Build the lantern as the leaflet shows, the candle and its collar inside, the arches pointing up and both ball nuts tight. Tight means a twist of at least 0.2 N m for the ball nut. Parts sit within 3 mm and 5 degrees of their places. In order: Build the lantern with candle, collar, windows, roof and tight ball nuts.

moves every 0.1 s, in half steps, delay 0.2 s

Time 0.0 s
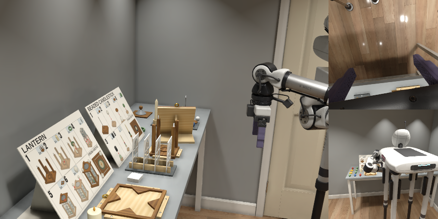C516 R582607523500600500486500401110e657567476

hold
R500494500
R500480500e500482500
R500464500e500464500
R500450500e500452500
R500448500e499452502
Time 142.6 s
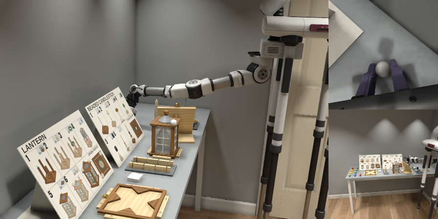C516 R440668720463587467433500574026e543605702

R500500500500500500492
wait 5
R500476500
R501448498
R506418499
R516402498
R534390491500502500500
R554388483500504500500
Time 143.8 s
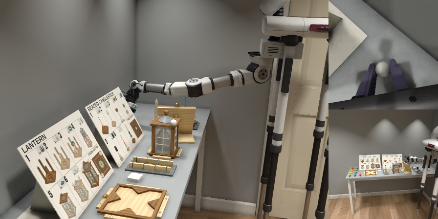C516 R441656720463587467433500574026e543599696

R573396471501506498500
R584406462501506498500
R593420448501506498500e545496398
R597430439499506497500e551490400
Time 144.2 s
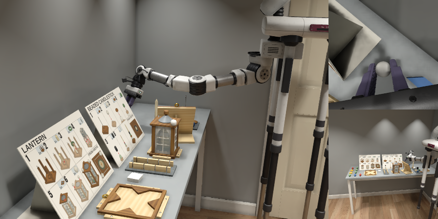C516 R452634716461586468436499577026e548594676

R596440429499508497500e562470393
R593446422499508497500e572460392
R592454414501508498500e582452396
R589460407501508498500e592468402
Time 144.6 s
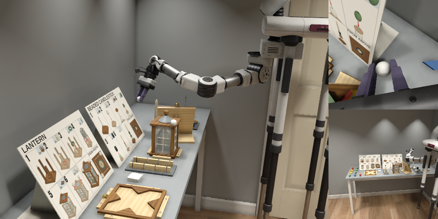C516 R471620703459586470440499580026e560589655

R583464399501508498500e597482413
R576470394501508498500
R569478387499506497500
R562486383499506497500
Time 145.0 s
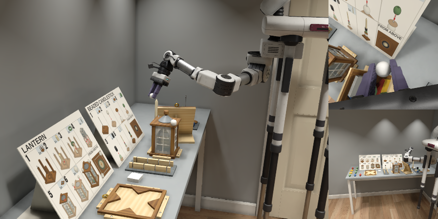C516 R489612684458586473445499583026e579585637

R550502387
R535518399500502500500
R519532431
R506536461
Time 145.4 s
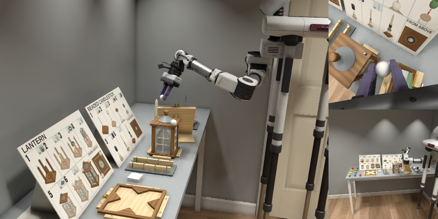C516 R500610661458587474448500585026e599588627

R502526487
R501510496
hold
hold
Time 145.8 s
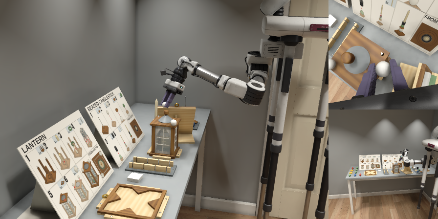C516 R502616653457587474448500585026e603591626

R487508491
R472516484
R465522480498502499500
R467522481
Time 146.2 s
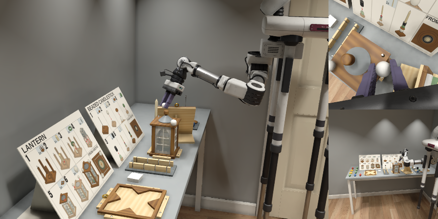C516 R499617652457587474448500585026e602591626

R477524485
R485526493
R494524498
R498518499
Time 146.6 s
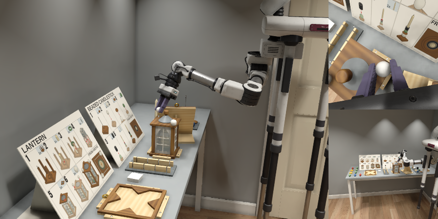C516 R494622649458587474449501586026e599593627

R500514500
R500514500
hold
hold
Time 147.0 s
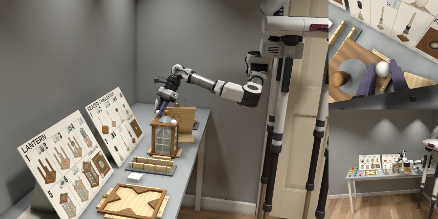C516 R494624649457586473449501586026e600594627

hold
R498502499500500500500
hold
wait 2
R500500500
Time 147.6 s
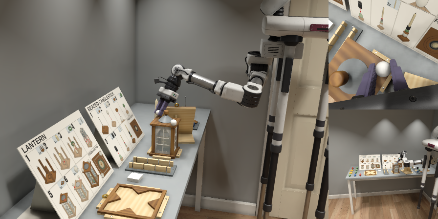C516 R494625648457586473448501586026e600594627

hold
hold
hold
R500500500500500500518
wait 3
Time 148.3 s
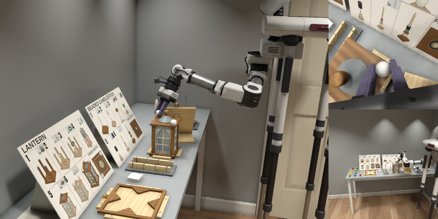C516 R494625648457586473448501586030e600594627

hold
hold
R500500500502500497500
R499502502508500484500
R498504503517502470500
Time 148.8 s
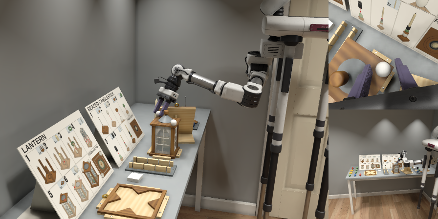C516 R494625648458587473448501586044e600594627

R502506504528502454500
R507506504534496448500
R507502504532482454500e439458527
R505502503526460467500e455448521
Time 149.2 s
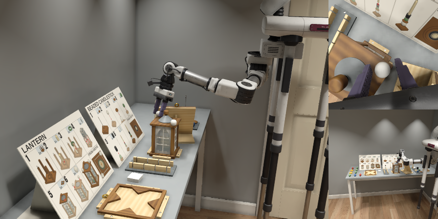C516 R494626649484598489449501586044e589589631

R503500499515430484500e480452509
R503500499505406496500
R500500500500394500500
R499498502500390500500
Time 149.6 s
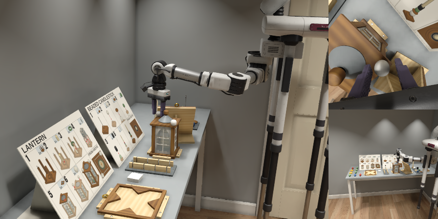C516 R495626649500600500417500556044e583581634

R500500500500388500500
R500500500500390500500
R500500500500392500500
R500500500500396500500
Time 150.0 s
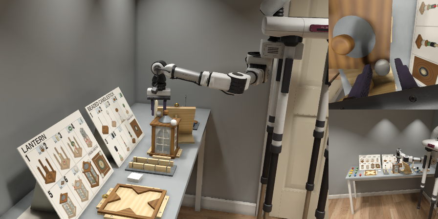C516 R495626650500600500402501482044e583581634

R500500500498408499500
R500500500498424499500
R500500500500446500500
R500500500500464500500
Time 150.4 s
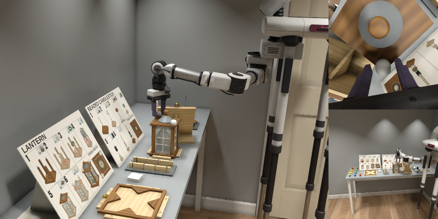C516 R495626650501600500433501426044e583581634

R500500500500482500500
hold
hold
R500502500500500500479
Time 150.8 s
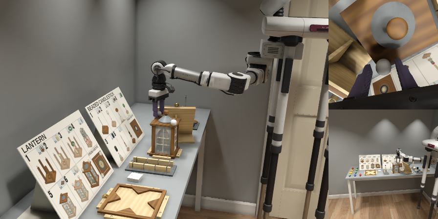C516 R495626650501600500446501416044e583581634

R501502498500508500500
R501502498500546500500
R500502500500588500500
R500500500500610500500
R500500500500614500500
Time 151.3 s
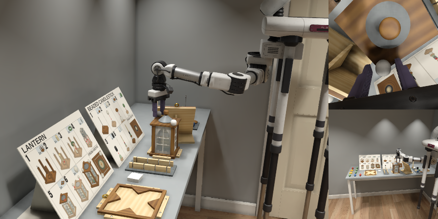C516 R495626649501600500424501436031e583581634

R500500500500616500500
R500500500500616500500
R498500499500616500495e498508499
R498500499500616500500
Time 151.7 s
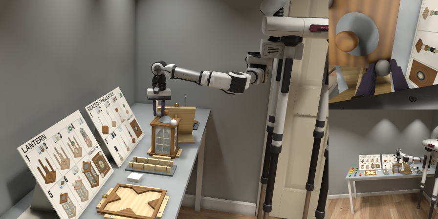C516 R495626649501600500401501511027e584580634

R498500499500616500500
R500500500500616500500
R500500500500618500500
R500500500500618500500
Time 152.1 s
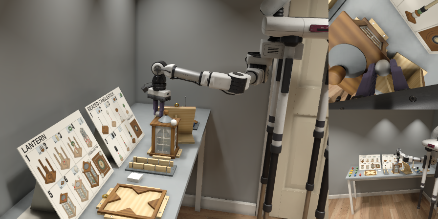C516 R495626649500600499440501580026e584580634

R500500500500616500500
R500500500500616500500
R499498502500616500500e498504499
R499498502500616500500
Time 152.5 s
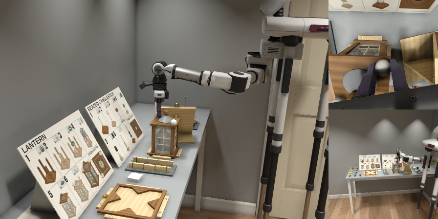C516 R495626649499600499517501598026e584580633

R499498502500616500500
R499498502500618500500
R499498502500618500500
R499498502501616498500
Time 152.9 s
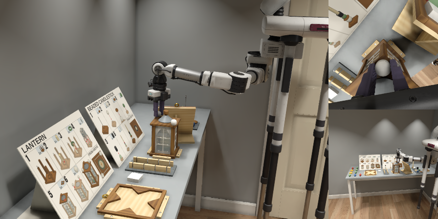C516 R495626649499600500584501555026e584580633

R501498503501616498500
R501498503500616500500
R502498501500616500500e497504501
R502498501500616500500
